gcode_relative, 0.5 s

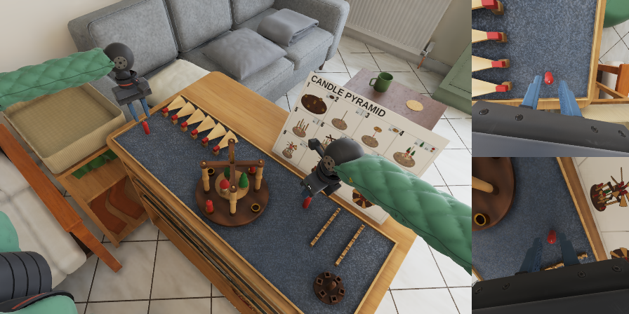R 722 -62 853, 6 20 -98, 96 -28 0, 30. L 609 547 856, -5 -20 -98, -96 28 -1, 30. Camera 245 -160 1566, 48 38 -79, 63 -77 2

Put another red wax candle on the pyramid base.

T1 G91 G1 X0.2 Y0.5 Z-0.2
T2 G91 G1 X-1.2 Y0.0 Z-3.2 A-0.1 B0.1 C0.6 S30.2
